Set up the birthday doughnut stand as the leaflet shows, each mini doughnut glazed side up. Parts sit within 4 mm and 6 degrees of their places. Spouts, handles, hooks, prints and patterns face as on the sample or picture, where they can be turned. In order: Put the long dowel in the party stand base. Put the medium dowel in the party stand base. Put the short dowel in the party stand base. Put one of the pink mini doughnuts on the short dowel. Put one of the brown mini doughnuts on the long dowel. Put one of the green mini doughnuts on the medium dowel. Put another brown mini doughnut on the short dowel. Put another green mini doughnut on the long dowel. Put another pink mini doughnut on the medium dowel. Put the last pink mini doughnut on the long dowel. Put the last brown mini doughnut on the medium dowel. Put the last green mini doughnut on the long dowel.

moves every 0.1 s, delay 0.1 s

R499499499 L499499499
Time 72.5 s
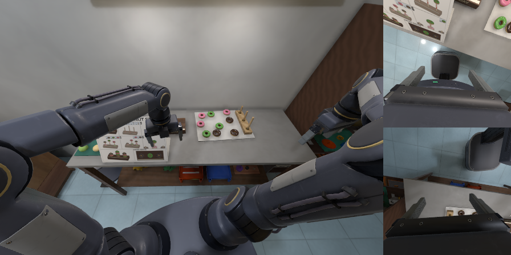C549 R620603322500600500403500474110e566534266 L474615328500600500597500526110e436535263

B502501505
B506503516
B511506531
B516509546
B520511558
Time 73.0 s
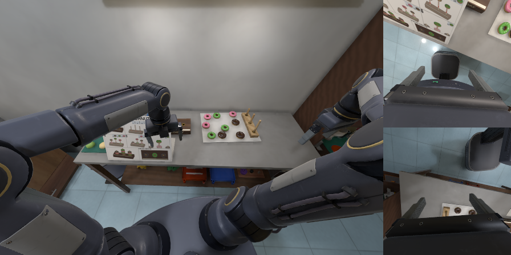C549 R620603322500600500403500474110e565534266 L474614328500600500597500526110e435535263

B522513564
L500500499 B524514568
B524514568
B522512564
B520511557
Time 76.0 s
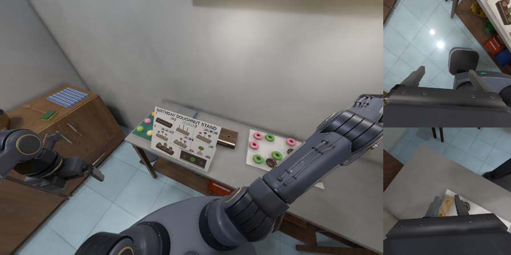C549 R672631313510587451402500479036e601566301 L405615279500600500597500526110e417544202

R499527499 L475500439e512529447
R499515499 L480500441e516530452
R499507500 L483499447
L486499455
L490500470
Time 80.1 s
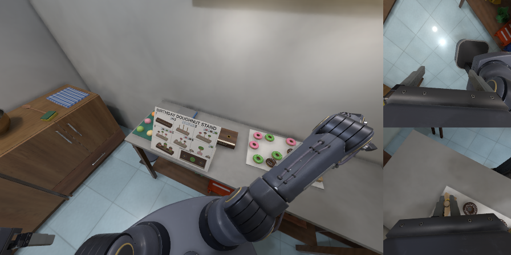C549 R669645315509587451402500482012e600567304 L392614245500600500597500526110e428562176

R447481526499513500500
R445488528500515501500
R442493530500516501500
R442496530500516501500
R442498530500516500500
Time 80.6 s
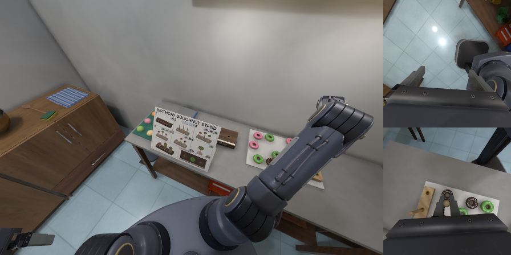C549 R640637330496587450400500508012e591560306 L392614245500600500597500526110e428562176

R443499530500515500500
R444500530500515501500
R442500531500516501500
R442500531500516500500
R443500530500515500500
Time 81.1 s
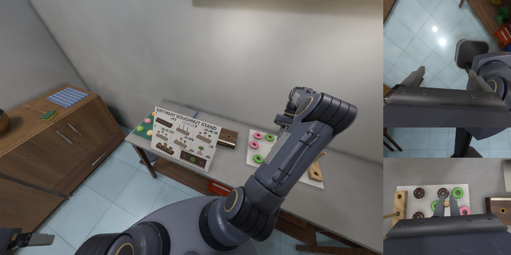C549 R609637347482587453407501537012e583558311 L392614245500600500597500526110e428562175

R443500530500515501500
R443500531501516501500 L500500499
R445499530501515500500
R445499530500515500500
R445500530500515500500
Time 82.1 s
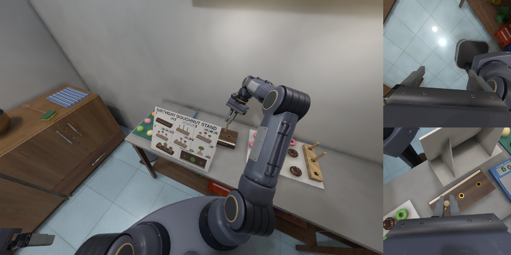C549 R548638381460587470442501581012e566562325 L393615245500600500597500526110e428562175

R476505513501507500500
R488505506501504500500
R496503503
R500501500
hold
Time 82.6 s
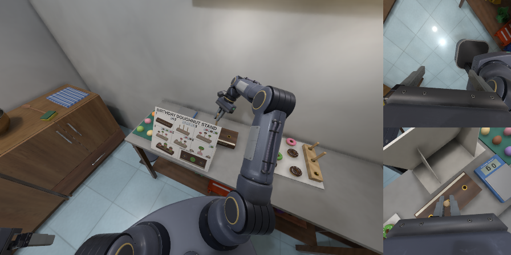C549 R538641387457587475449500586012e563563328 L393615245500600500597500526110e428562175

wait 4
R501499499
hold
hold
hold
R501505498
R501512498
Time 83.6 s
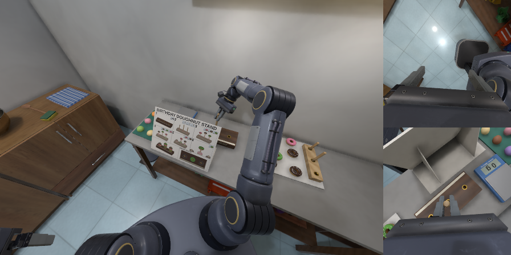C549 R539641387457587475449500586012e563563328 L393615245500600500597500526110e428562175

R501517498
R500519498
R500517498
R500513499
R500512499
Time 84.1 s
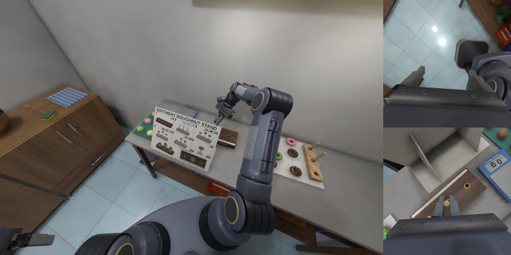C549 R539650386457587475449500586012e564566330 L393615245500600500597500526110e428562175

R501514499
R501519499
R501522499
R501524499
R501523499
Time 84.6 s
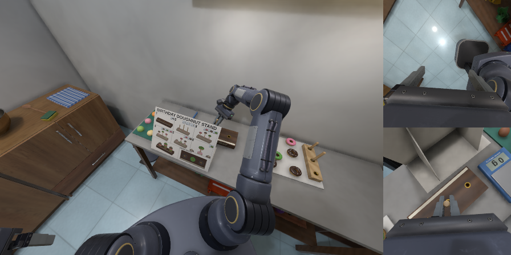C549 R539654387457587475449499586012e564569332 L393615245500600500597500526110e429562176

R501520499
hold
hold
hold
R501514499
R501515499
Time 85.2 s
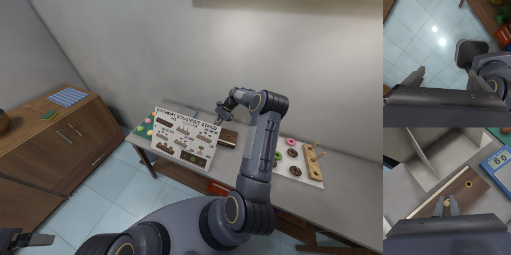C549 R539656387456587475449499586012e564569333 L393615245500600500597500526110e429562176

R501516499
R501516499
hold
hold
R501501501500500500500
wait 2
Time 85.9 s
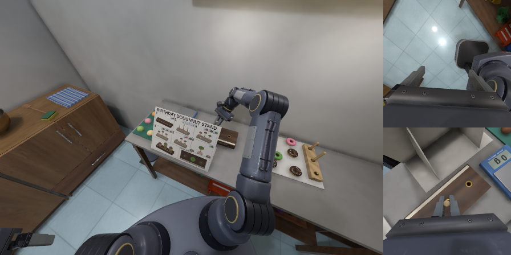C549 R539656386456586474449500586012e564570332 L393615245500600500597500526110e428562175

hold
R500499499500500500500
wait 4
R500499499500500500524
hold
hold
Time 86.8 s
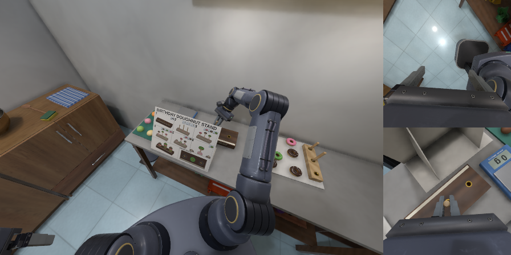C549 R539656386456586474449500586012e564570332 L393614245500600500597500526110e428562175

hold
hold
hold
R501497499500500499500
R501490498
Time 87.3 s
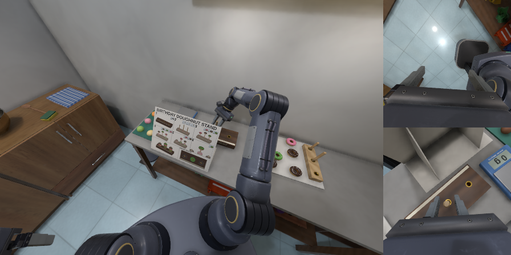C549 R539655386457586474449500586036e564569332 L393615245500600500597500526110e428562175

R500478498
R500464498
R510458496500504500500
R527460490500511500500
R544469483500518500500
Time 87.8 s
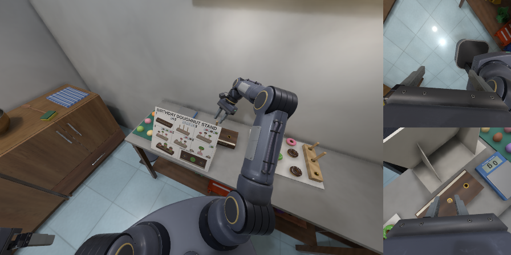C549 R544638384455587478456500590036e566560324 L393615245500600500597500526110e428562175

R554481480500522500500
R558492479500523500500
R561496479500524500500
R561498479500524500500
R560499478500523500500
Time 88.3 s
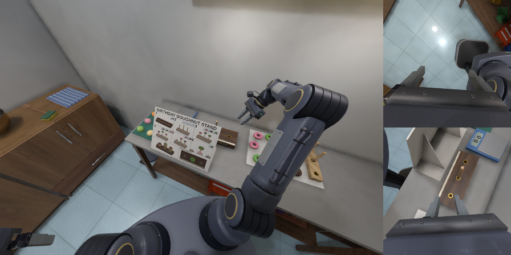C549 R576633373450587499499500600036e577551307 L393615245500600500597500526110e428562175

R562499478500524500500
R561500479500523500500
R561500480500523500500
R561500480500524500500
R561500479500524499500
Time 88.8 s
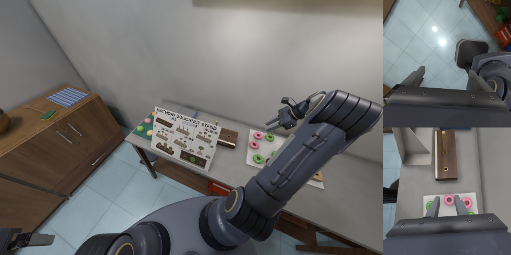C549 R610633362454586522543500590036e584551300 L392615245500600500597500526110e428562175

R563500478500524499500
R563499478500524500500
R562500479500524500500
R563501478500524500500
R563502478500524500500
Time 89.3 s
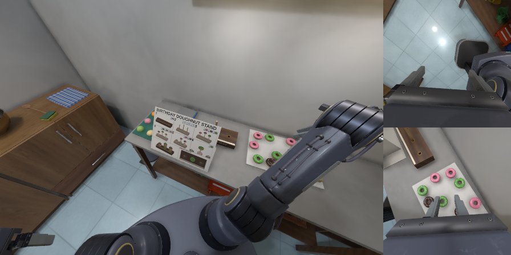C549 R645633350469586539579500561036e594558299 L392615245500600500597500526110e428562176

R563506477500524499500
R563510478500524499500
R554516481500521499500
R543523485500516500500
R527524490500511500500
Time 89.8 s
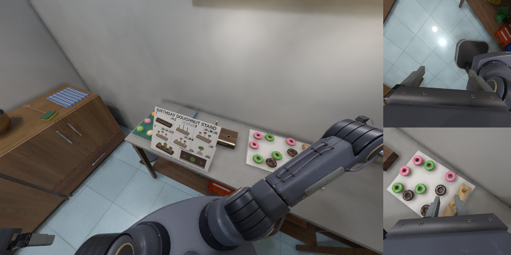C549 R676640338487587548597501525036e608573296 L392614245500600500597500526110e428562176

R511519496
R502511500
R499505500500500499500
hold
hold
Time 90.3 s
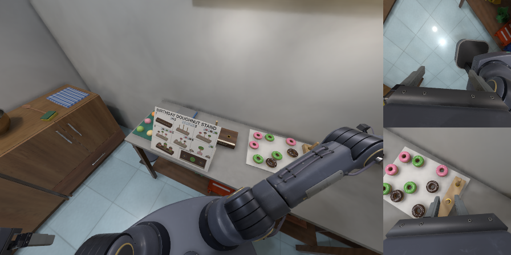C549 R679646337489587549598500521036e610576296 L392614245500600500597500526110e428562176

hold
hold
hold
R497499501
hold
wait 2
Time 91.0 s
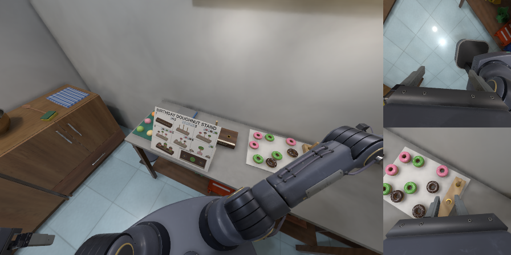C549 R679646338489587549598500521036e610575297 L392614245500600500597500526110e428562176

R499505501
R499511501
R498521501
R499527500
R499528500
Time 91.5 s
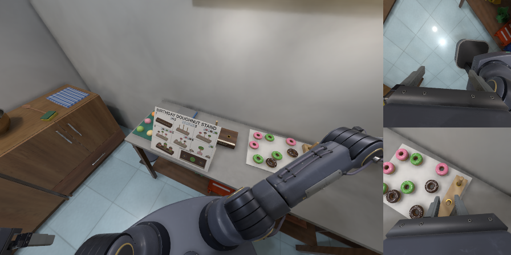C549 R678655338489587549598500521036e611579298 L392615245500600500597500526110e428562176

R499522500
R499515500
R499508500
R499503500
hold
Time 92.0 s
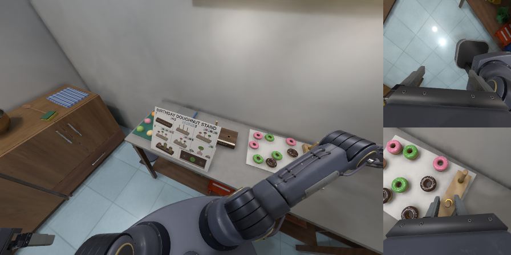C549 R678663338489587549598500521036e613582298 L392614245500600500597500526110e428562176

hold
R499499500500500500464
hold
hold
hold
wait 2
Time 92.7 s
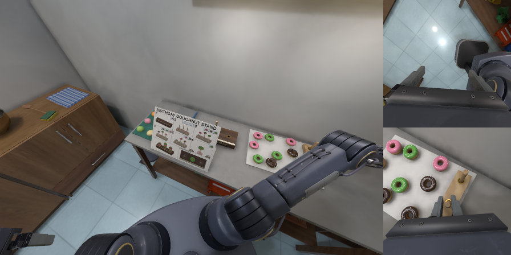C549 R678663338489587549598500521012e613582298 L392614245500600500597500526110e428562176

hold
hold
hold
hold
hold
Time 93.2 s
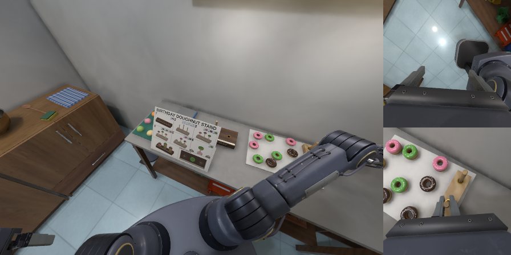C549 R678663338490587549598500521011e613582298 L392614245500600500597500526110e428562176

R499493500
R498485500
R495474501500499500500
R487466504500497500500
R468470510500491500500
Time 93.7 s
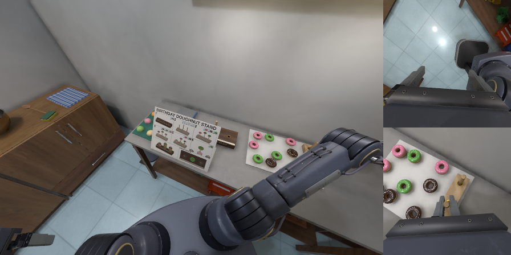C549 R676653339489587548597500523011e610576298 L392614245500600500597500526110e428562176

R451479517500485500500
R441487521500482500500
R439492521500482501500
R437495521500482501500
R439497520500482500500
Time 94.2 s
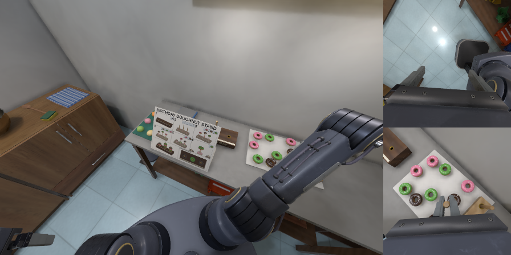C549 R645646350474586543585500552011e596560300 L392615245500600500597500526110e428562176

R440499519500482500500
R439499520500482500500
R440499520499482500500
R439499520499481500500
R439499520500481500500
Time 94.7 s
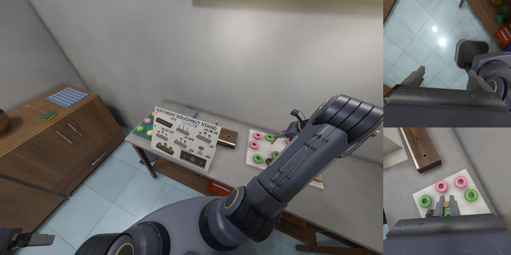C549 R612646361461587531562500578011e585552301 L392615245500600500597500526110e428562175

R441500519500482501500
R440500519500483501500
R440501520500482500500
R442502519500482500500
R442503519500483500500
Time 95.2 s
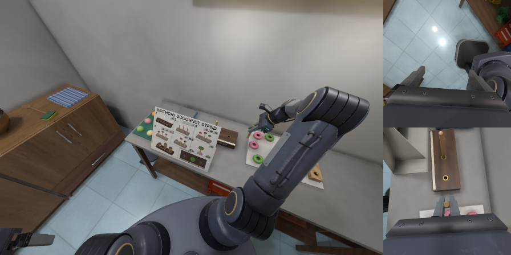C549 R579647372453587516532500595011e578551306 L393615245500600500597500526110e428562175

R451504516500486500500
R461505513501488500500
R474507508501492501500
R487508504500496501500
R496505501
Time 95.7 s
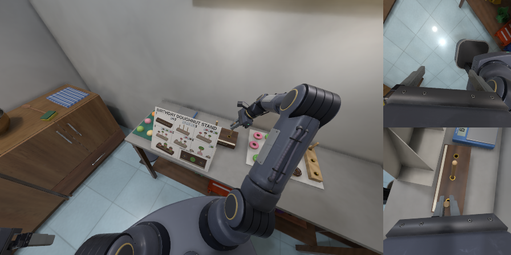C549 R561651379450587507513500599011e574554313 L393615245500600500597500526110e428562175

hold
hold
R500499499
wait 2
R501499499
hold
R501500499
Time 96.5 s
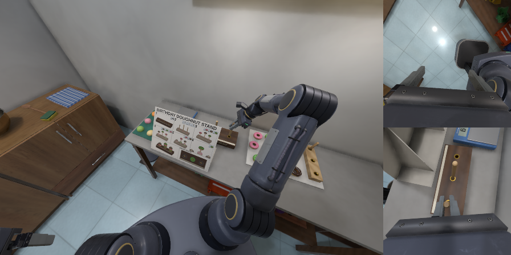C549 R561651379450586507513500599011e574554313 L393615245500600500597500526110e428562175

hold
hold
hold
R500504499500500499500
R500509499
R500512499
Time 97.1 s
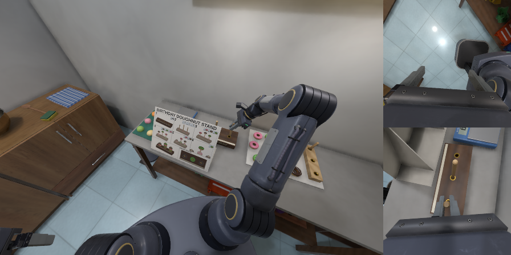C549 R561653378451587506513500599011e574555314 L393615245500600500597500526110e428562175

R501513499
R501512499
R500512500
R501515499
R501519499
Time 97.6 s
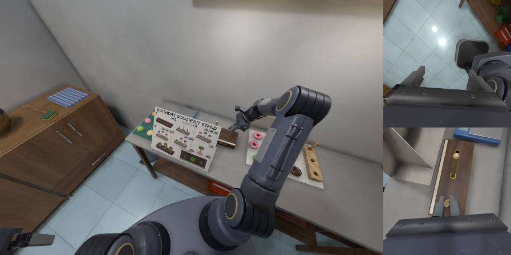C549 R561658379450587507513500599011e575557317 L393615245500600500597500526110e429562176

R501522499
R501525499
R501525499
R501524499
hold
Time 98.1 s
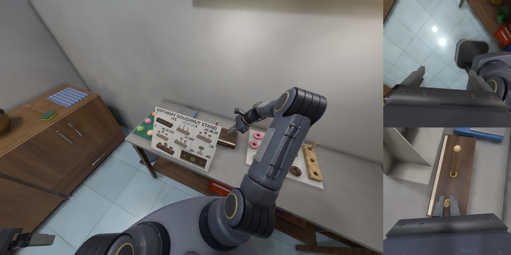C549 R561663379450586507513499599012e576560320 L393615245500600500597500526110e429562176

R501516499
hold
hold
R501501501500500500500
hold
hold
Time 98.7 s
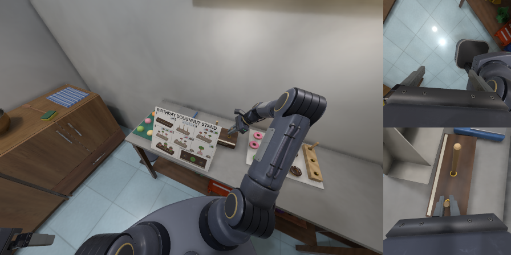C549 R561662379450586506513500599011e576559319 L393614245500600500597500526110e428562175

hold
R500500500500500500500
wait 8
R500499499500500500525
hold
hold
hold
hold
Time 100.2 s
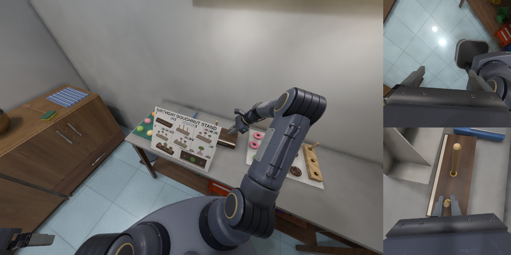C549 R561662379450586506513500599029e576559319 L393615245500600500597500526110e428562175

R500500500
R500498500500500499500
R500491499
R503481498501501499500
R510470497501504499500
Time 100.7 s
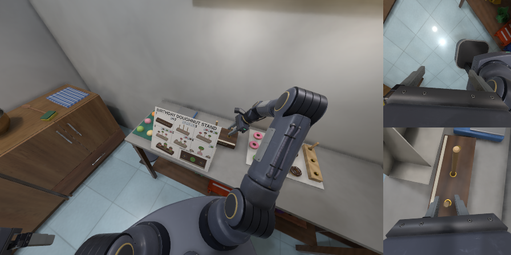C549 R562659378451587507514500599036e575557316 L393615245500600500597500526110e428562175

R522466495500509500500
R542474493500517501500
R556485492500523501500
R562492491500525500500
R563495491500525500500
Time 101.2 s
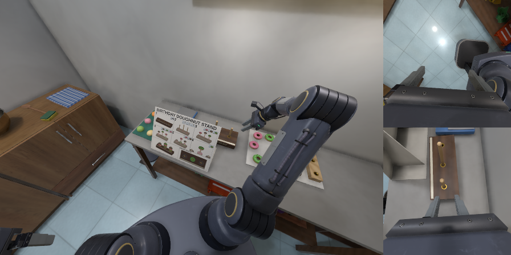C549 R585647375456587523546500589036e579551306 L393615245500600500597500526110e428562175

R562497491500525500500
R563499490500525500500
R563500490500525500500
R563500490500525499500
R563500489500525499500
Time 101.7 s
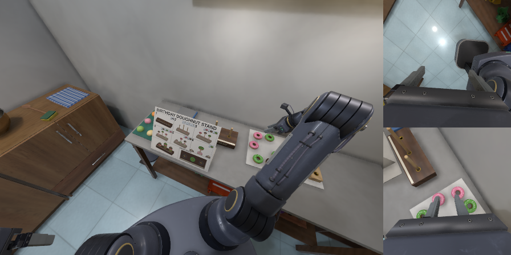C549 R620646370471587541581500558036e585554304 L392615245500600500597500526110e428562175

R562499489500525500500
R562500490500525500500
R564500489500525500500
R563500489500525499500
R563501488500525499500
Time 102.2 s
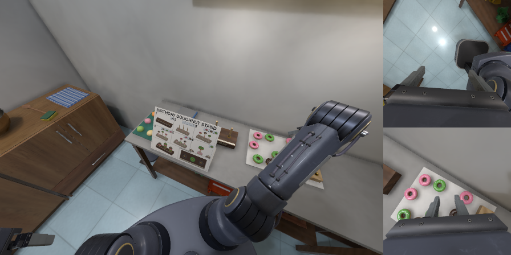C549 R658646363495587550600500509036e594562305 L392615245500600500597500526110e428562175

R562502488501525499500
R560504489501524500500
R552506490500521500500
R540508492500516499500
R523510496500510499500
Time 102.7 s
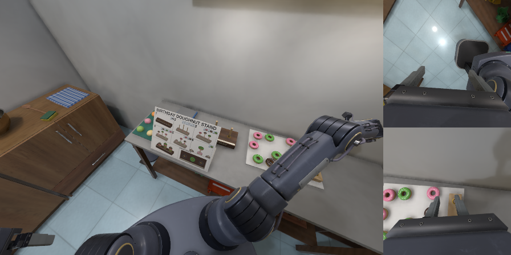C549 R685649358513587548596501474036e605577307 L392614245500600500597500526110e428562175

R511509498500505499500
hold
hold
R499499500
hold
R499501499
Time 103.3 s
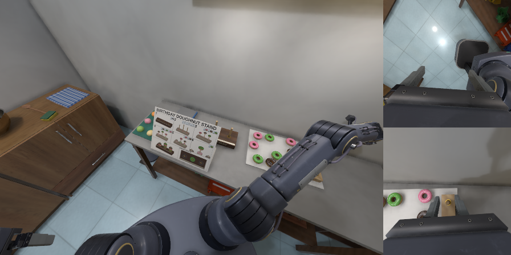C549 R688652358515587548595500469036e607580307 L392614245500600500597500526110e428562176

R499506499
R499513500
R499523499
R499528499
R499527500
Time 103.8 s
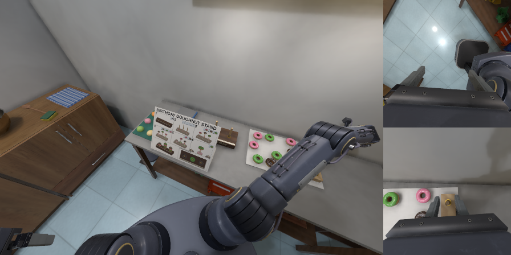C549 R688662357515587547595500469036e608584308 L392614245500600500597500526110e428562176

R500519500
R500513499
R499506499
R499502500
R499499500
